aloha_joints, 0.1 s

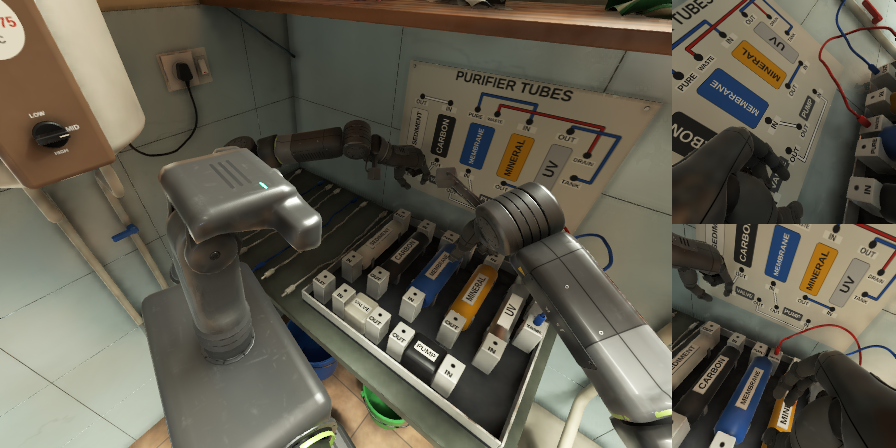R joints 120 39 -77 108 -88 79 -112, 452 -52 1160, -5 30 -95, 98 20 1, 30, tips 15 24 125, 24 69 125, 6 69 125, -10 41 66, -21 39 59. L joints 115 54 -91 98 77 -48 17, 608 206 1117, 43 -2 -90, -76 53 -37, 14, tips 15 -27 124, 15 -67 125, 6 -44 74, -10 -40 66, -21 -39 60. Torso joints 238. Base. Camera 28 -249 1569, 43 63 -65, 82 -57 0
[2.013, 0.938, -1.591, 1.718, 1.336, -0.846, 0.294, 0.14, 0.015, -0.027, 0.124, 0.015, -0.067, 0.125, 0.006, -0.044, 0.074, -0.010, -0.040, 0.066, -0.021, -0.039, 0.060, 2.095, 0.682, -1.344, 1.885, -1.543, 1.373, -1.949, 0.31, 0.015, 0.024, 0.125, 0.024, 0.069, 0.125, 0.006, 0.069, 0.125, -0.010, 0.041, 0.066, -0.021, 0.039, 0.059, 0.238, 0.000, 0.000, 0.000]

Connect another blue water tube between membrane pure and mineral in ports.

[1.963, 1.080, -1.580, 1.726, 1.487, -0.776, -0.114, 0.14, 0.016, -0.027, 0.124, 0.015, -0.066, 0.125, 0.006, -0.043, 0.074, -0.010, -0.040, 0.066, -0.021, -0.040, 0.059, 2.115, 0.604, -1.363, 1.930, -1.566, 1.344, -1.825, 0.31, 0.015, 0.025, 0.125, 0.025, 0.070, 0.125, 0.006, 0.068, 0.125, -0.010, 0.041, 0.066, -0.021, 0.040, 0.059, 0.238, 0.000, 0.000, 0.000]
